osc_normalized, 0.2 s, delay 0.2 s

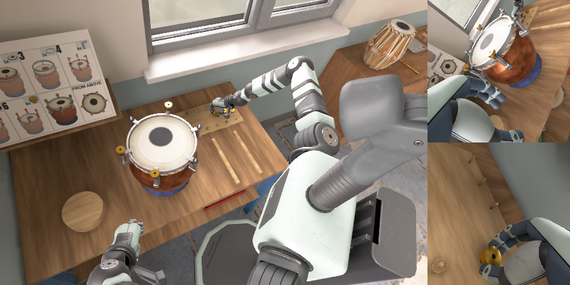R 466 -483 28, 1 1 -100, 97 -24 0, 20, tips 13 24 104, 20 57 105, 5 56 105, -8 34 53. L 397 241 322, -3 -1 -100, -51 86 0, 43, tips 13 -12 105, 20 -67 105, 5 -67 105, -8 -34 55. Base. Camera 246 316 1012, 13 -54 -83, -90 -42 13

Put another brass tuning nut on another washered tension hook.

[-0.001, 0.003, 0.012, 0.000, 0.000, 0.000, 0.87, 0.000, 0.000, 0.000, 0.000, 0.000, 0.000, 0.000, 0.000, 0.000, 0.000, 0.000, -0.010, 0.000, 0.000, 0.000, 0.000, 0.000, 0.000, -0.07, 0.000, 0.000, 0.000, 0.000, 0.000, 0.000, 0.000, 0.000, 0.000, 0.000, 0.000, 0.000, 0.000, 0.000, 0.000]
